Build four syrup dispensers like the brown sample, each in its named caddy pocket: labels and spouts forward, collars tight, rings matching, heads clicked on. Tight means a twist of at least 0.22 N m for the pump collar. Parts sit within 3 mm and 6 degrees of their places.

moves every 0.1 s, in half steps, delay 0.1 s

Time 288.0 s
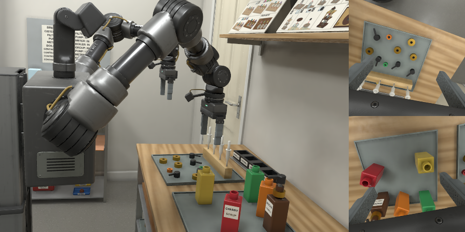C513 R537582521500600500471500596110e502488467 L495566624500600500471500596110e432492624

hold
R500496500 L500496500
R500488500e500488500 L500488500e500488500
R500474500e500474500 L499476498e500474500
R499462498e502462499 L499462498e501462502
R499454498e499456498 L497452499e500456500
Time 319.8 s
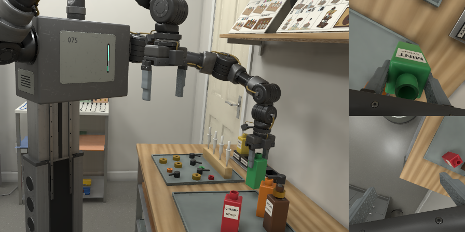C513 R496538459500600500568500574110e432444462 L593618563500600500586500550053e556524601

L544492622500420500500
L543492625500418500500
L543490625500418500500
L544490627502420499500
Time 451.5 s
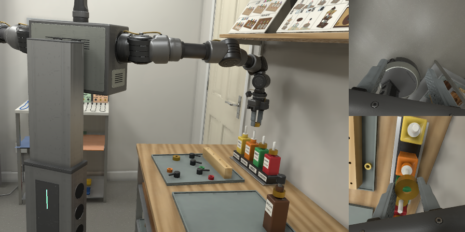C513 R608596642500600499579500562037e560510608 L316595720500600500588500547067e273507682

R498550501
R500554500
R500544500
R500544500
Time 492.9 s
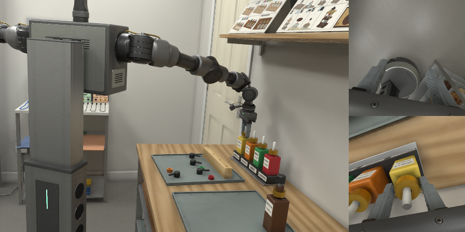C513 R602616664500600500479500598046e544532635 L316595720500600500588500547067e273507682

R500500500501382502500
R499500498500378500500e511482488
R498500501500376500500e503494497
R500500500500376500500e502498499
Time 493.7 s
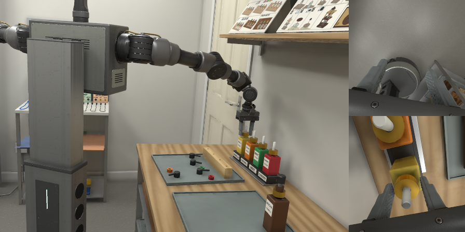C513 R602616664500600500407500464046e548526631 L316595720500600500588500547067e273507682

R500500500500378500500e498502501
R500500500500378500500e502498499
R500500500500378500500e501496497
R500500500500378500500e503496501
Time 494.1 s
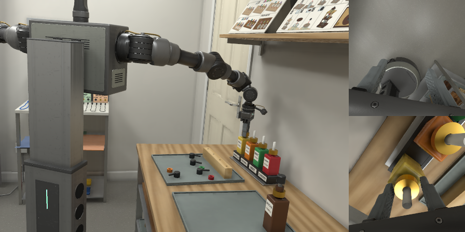C513 R602616664500600500467500405046e548526631 L316595720500600500588500547067e273507682

R500498500500376500500e498500501
R500498500500378500500e496504501
R500500500500376500500e498502501
R500500500500378500500e498502501
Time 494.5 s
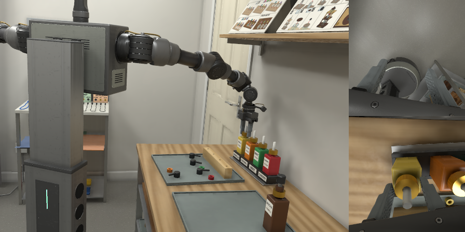C513 R602616664500600500552500415046e548526631 L316595720500600500588500547067e273507682

R500500500500376500500e498502501
R500500500500376500500e500500500
R499500498500376500500e501498497
R499500498500386500460e503496497
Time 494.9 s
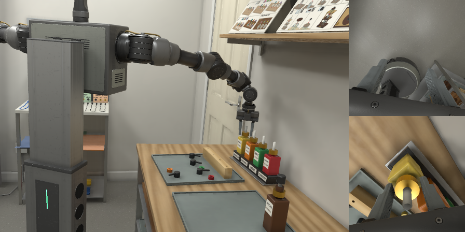C513 R602616664500600500599500487046e548526631 L316595720500600500588500547067e273507682

R500500500500426500460
R500500500500470500460
R500498500501496502460
R500498500501500502490
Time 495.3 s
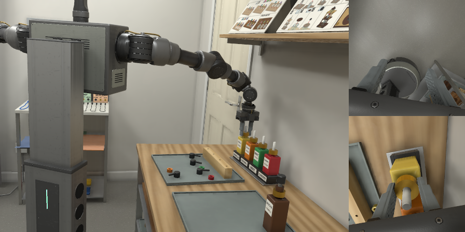C513 R602616664500600500595500531037e548525631 L316595720500600500588500547067e273507682

R500498500500500500490
R500498500500500500490
hold
hold
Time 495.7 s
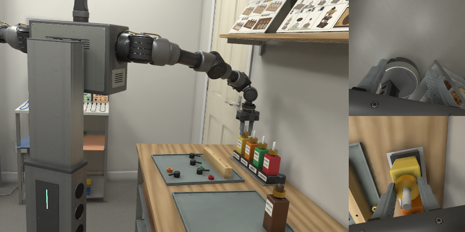C513 R602616664500600500595500531036e548526631 L316595720500600500588500547067e273507682

hold
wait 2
R498500501500550500504e491518510
R498500501500600500500
R498500501500620500500
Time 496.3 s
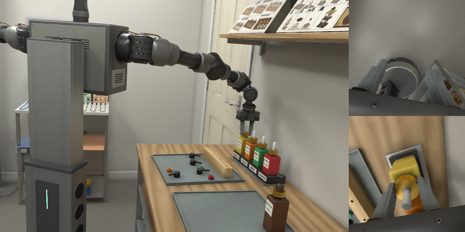C513 R602616664500600500600500508037e547527632 L316595720500600500588500547067e273507682

R500500500500622500500e486522513
R500500500500622500500e495508504
R499500498500622500500e500502500
R499500498500622500500e500502500
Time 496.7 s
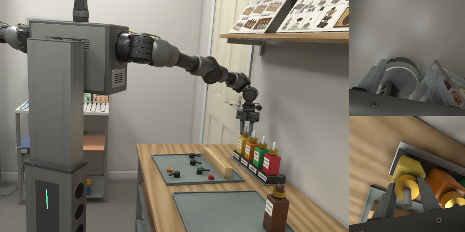C513 R602616664500600500570500428037e544532635 L316595720500600500588500547067e273507682

R500500500500622500500e500500500
R500498500500622500500e503494497
R500498500500622500500e502496499
R500500500500624500500e499502503
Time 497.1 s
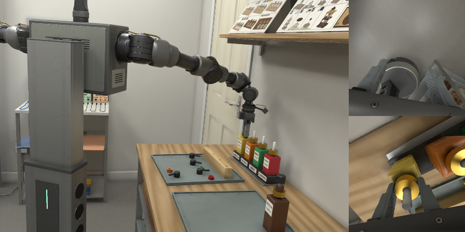C513 R602616664500600500489500401037e544532634 L316595720500600500588500547067e273507682

R500500500500624500500e499502503
R500500500500624500500e500500500
R500498500500624500500e498502501
R500498500500624500500e500500500
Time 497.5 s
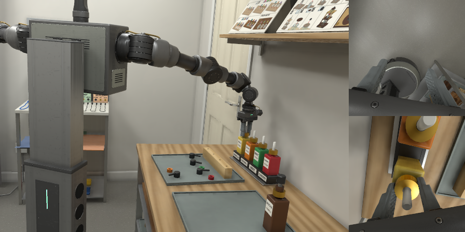C513 R602616664500600500416500445037e544532635 L316595720500600500588500547067e273507682

R500500500500622500500e503496497
R499500498500622500500e501498497
R499500498500622500500e498502501
R500500500500622500500e500500500
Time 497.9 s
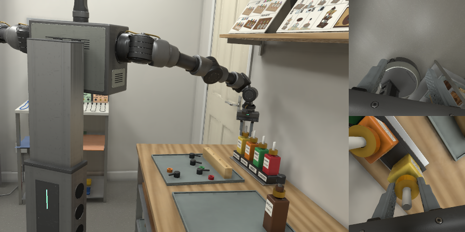C513 R602616664500600500405500530037e544532634 L316595720500600500588500547067e273507682

R500498500500622500500e501498502
R500498500500624500500e498502501
R500500500500616500510e500500500
R500500500500576500500
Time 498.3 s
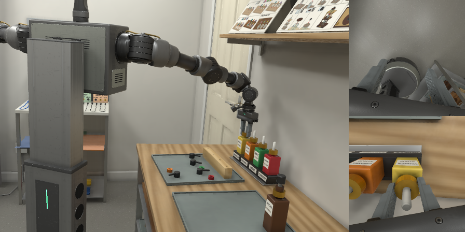C513 R602616664500600500462500593037e544532635 L316595720500600500588500547067e273507682

hold
hold
R499500498500492500500
R499500498500452500500
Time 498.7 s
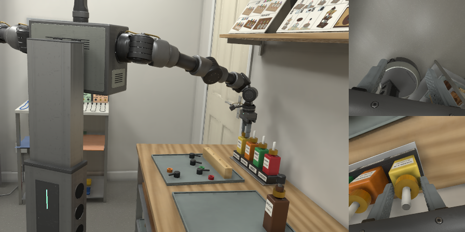C513 R602616664500600500484500599047e544532635 L316595720500600500588500547067e273507682

R500500500500406500500
R500500500500382500500
R498500501500378500500
R499498498500378500500e507488491
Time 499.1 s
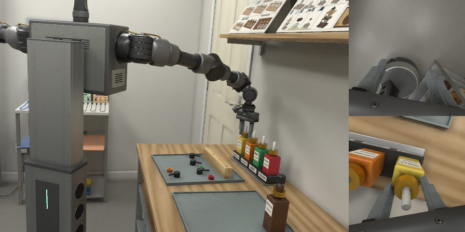C513 R602616664500600500427500569047e547528632 L316595720500600500588500547067e273507682

R500498500500376500500e500500500
R500500500500380500500e499504503
R500500500500380500500e500500500
R500500500500378500500e499502503
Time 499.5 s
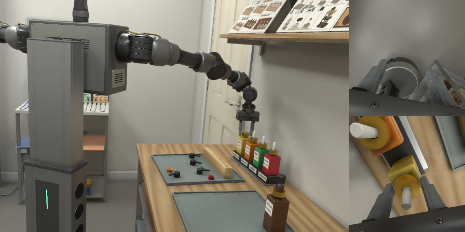C513 R602616664500600500401500487047e548526631 L316595720500600500588500547067e273507682

R500500500500378500500e500500500
R500500500500378500500e500500500
R500500500500378500500e500500500
R500500500500378500500e500498500
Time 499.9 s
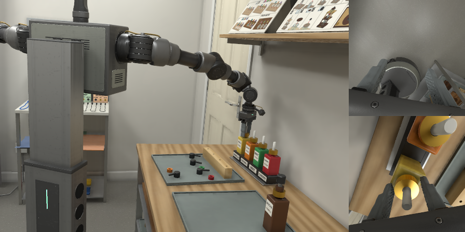C513 R602616664500600500447500416047e548527631 L316595720500600500588500547067e273507682

R499500498500380500500e500500500
R500500500500378500500e500498500
R500500500500378500500e498502501
R500500500500378500500e498502501
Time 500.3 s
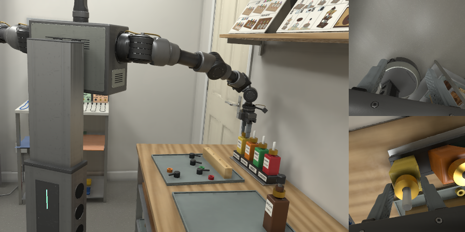C513 R602616664499600500531500405047e548526631 L316595720500600500588500547067e273507682

R500500500502378499500e502500499
R498500501500378500500e499498498
R499500498500378500500e500500500
R500500500500378500500e498502501
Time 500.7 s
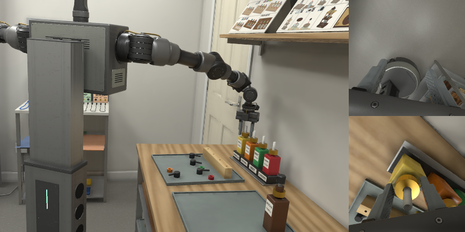C513 R602616664500600500593500463047e548526631 L316595720500600500588500547067e273506682

R500498500500380500500e498502501
R500500500500378500500e500500500
R500500500500384500494e505492496
R499498498500426500500
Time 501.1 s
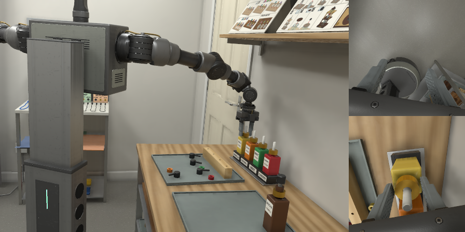C513 R602616664500600500588500547047e548526631 L316595720500600500588500547067e273507682

R500498500500472500494
hold
R500500500500500500494
hold
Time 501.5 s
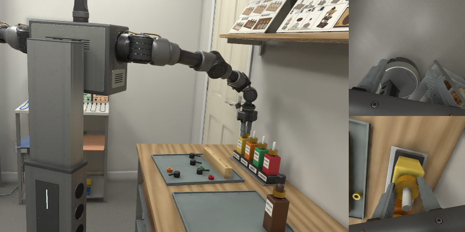C513 R602616664500600500576500565037e548525631 L316595720500600500588500547067e273507682

R500500500500508500500
R502500499500550500500
R500500500500594500500
R500500500500618500500
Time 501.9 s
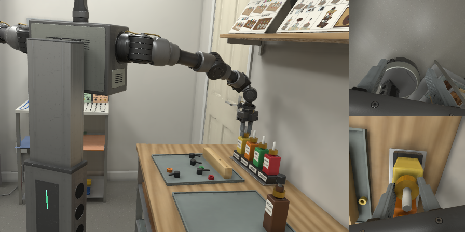C513 R602616664500600500589500546037e548526631 L316595720500600500588500547067e273507682

R498500501500622500500
R499500498500622500500e489518510
R499500498500622500500e498504505
R499500498500622500500e502498499
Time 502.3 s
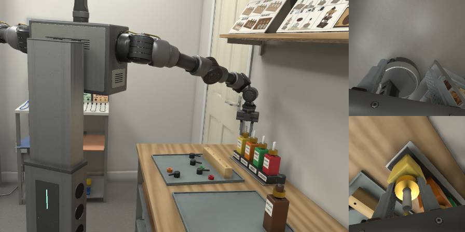C513 R602616664500600500596500472037e544532635 L316595720500600500588500547067e273507682

R500500500500622500500e500500500
R500500500500622500500e498502501
R500500500500622500500e500500500
R500500500500624500500e500500500
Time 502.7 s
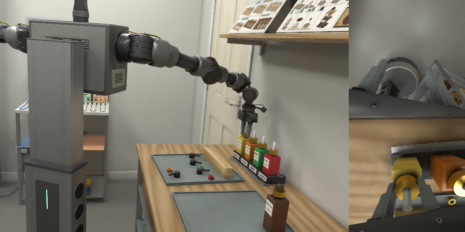C513 R602616664500600500530500404037e544532635 L316595720500600500588500547067e273507682

R500500500500622500500e502498499
R500500500500622500500e500498500
R500500500500622500500e500498500
R500500500500622500500e500500500
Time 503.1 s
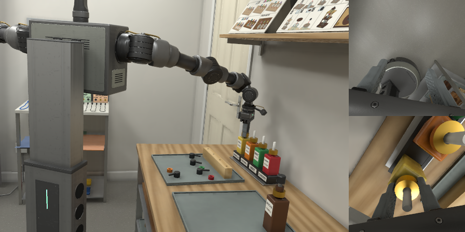C513 R602617664500600500445501417037e544532634 L316595720500600500588500547067e273507682

R498500501500622500500e497504503
R500500500500624500500e500500500
R500500500500624500500e502496499
R500500500501622502500e500502500
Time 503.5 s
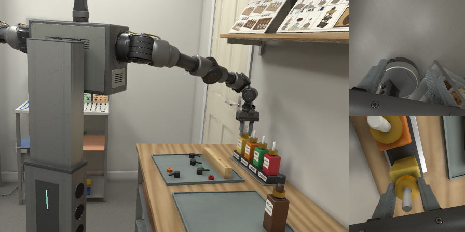C513 R602617664501600500401501489037e544532635 L316595720500600500588500547067e273507682

R500500500500624500500e498502501
R500500500500622500500e500500500
R500500500500616500500
R500500500500576500500
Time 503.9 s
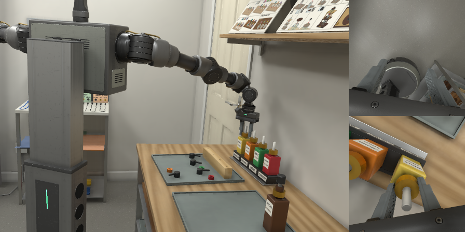C513 R602617664500600500427500569038e544532635 L316595720500600500588500547067e273507682

R500500500500532500500
hold
hold
R497500499500548500492e505492496
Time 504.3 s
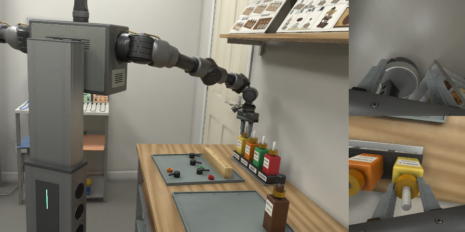C513 R602617664500600500445500583037e543534635 L316595720500600500588500547067e273507682

R497502499500586500500e505492496
R500500500500570500500
hold
hold
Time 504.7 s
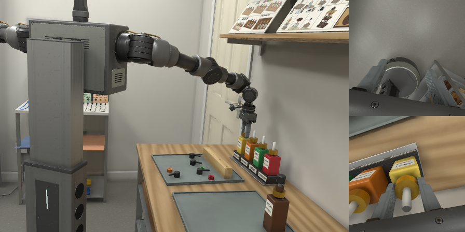C513 R602617664500600500482500598038e544533635 L316595720500600500588500547067e273506682

R500500500
R500500500500502500500
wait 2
R500500500500516500500
R500500500500530500500
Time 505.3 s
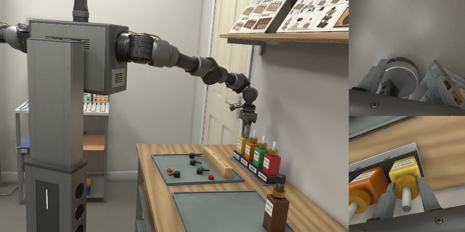C513 R602617664500600500483500598037e544533635 L316595720500600500588500547067e273506682

R500500500499524498500
hold
R499500498500502500500
hold
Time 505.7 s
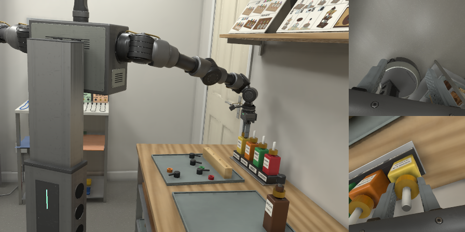C513 R602617664500600500496500600037e543534635 L316595720500600500588500547067e273506682

R499500498500502500512
hold
R498500501
hold
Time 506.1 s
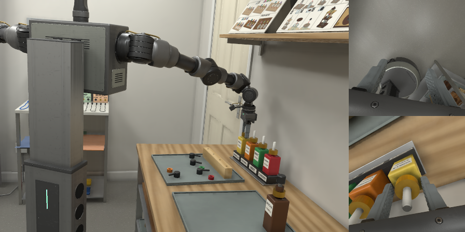C513 R602617664500600500497500600049e543534635 L316595720500600500588500547067e273506682

R500500500
hold
hold
R499468498500498500500e513466495
R494440494500496500496e530432481
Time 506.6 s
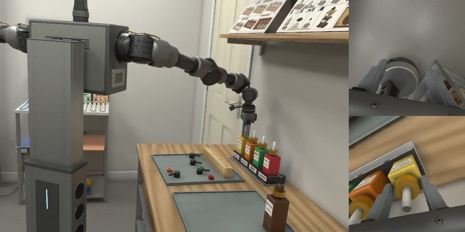C513 R602617664500600500497500600049e543534635 L316595720500600500588500547067e273506682

R482444485501492502500e548424450
R471468478499486503500
R471478476500482500500
R473478476500480500500
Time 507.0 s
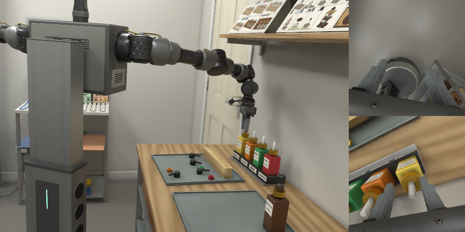C513 R599608661500600500492500600045e552521626 L316596720500600500588500547067e274507682

R464488470500476500500e534492414
R443514456500464500500e534510402
R426538439500454500500
R414550428501448502500
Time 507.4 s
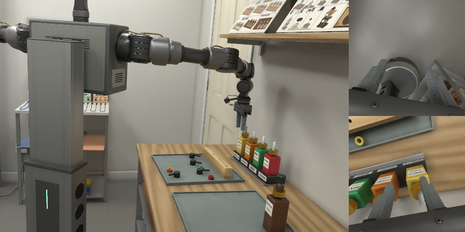C513 R593605656501600500477500597045e560519606 L316595720500600500588500547067e273507682

R411552425501446502500
R409554426499444503500
R409556426499444503500
R407556426499444503500
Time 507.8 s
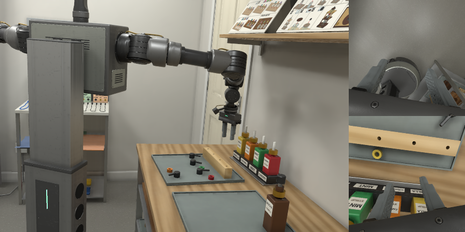C513 R573617640502600500438501579045e563521587 L316595720500600500588500547067e273507682

R409554426499444503500
R411554427499444503500
R416552429501448502500
R430540444501458502500
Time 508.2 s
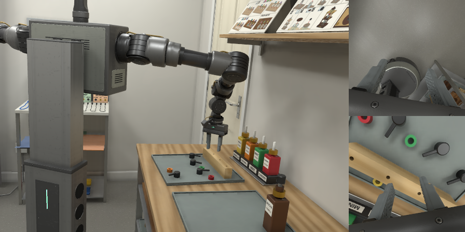C513 R554628625501600500412501548045e563523576 L316595720500600500588500547067e273507682

R450528458501470502500
R474514479501484502500
hold
hold
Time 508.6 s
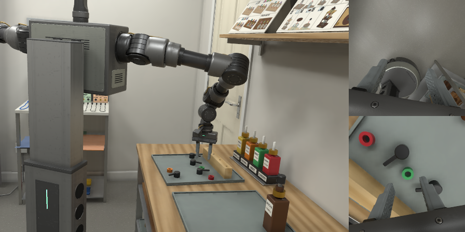C513 R544634616501600500404500527045e562524573 L316595720500600500588500547067e273507682

hold
R500524500
R500546500e499516528
R500556500e498520532
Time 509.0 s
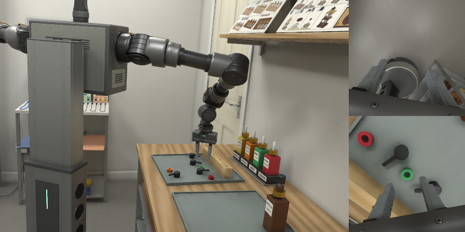C513 R543636616500600500404500526045e562525573 L316595720500600500588500547067e273507682

R503548503e496526525
R501540497e495526516
R499528498
R498514501
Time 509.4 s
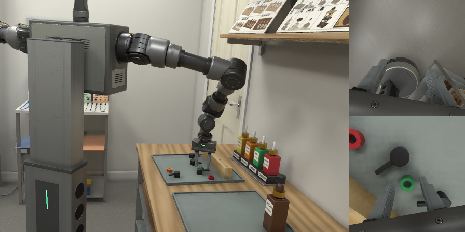C513 R544646616500600500404500526045e562530579 L316595720500600500588500547067e273507682

hold
hold
R501500497500500500460
R501500497500500500460
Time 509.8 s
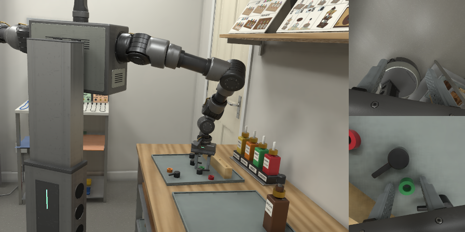C513 R543648616500600500404500526045e561531580 L316595720500600500588500547067e273507682

R499500498500500500460
R500500500500500500460
R500500500500500500473
hold
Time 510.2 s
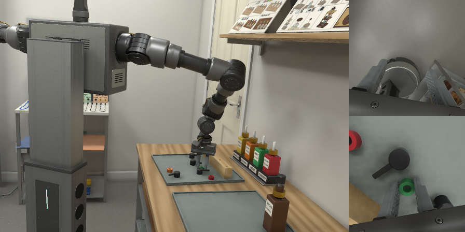C513 R544648616500600500404500526025e561531580 L316595720500600500588500547067e273507682

hold
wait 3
R507464502500502500500
R520428502500504500500
R556412504500512500500
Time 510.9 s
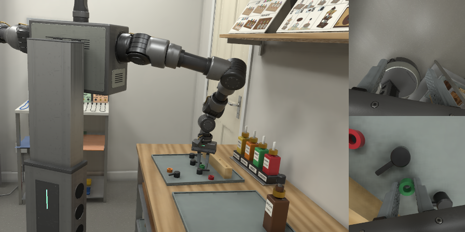C513 R545644616500600500404500527025e562530578 L316595720500600500588500547067e273507682

R592418504498520501500
R615424507498524501500
R621428507500526500500
R621428507499526498500
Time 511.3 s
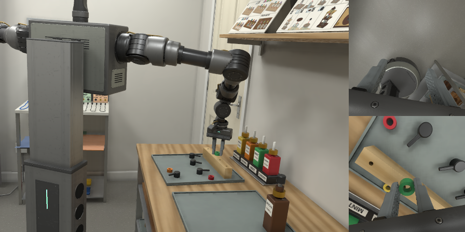C513 R563627617500600500408500540025e562521570 L316595720500600500588500547067e273507682

R619428508499526498500
R619426508499526498500
R619428508500526500500
R622430509497526499500
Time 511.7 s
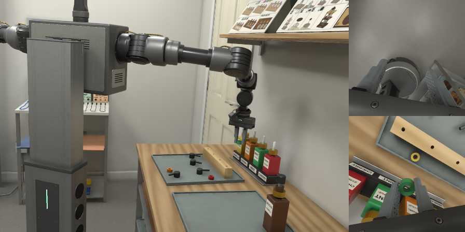C513 R588612619500600500418500557025e562517569 L316595720500600500588500547067e273507682

R615434509497524499500e507488582
R597442507497520499500e502480590
R576452506499516498500e500476587
R543474502
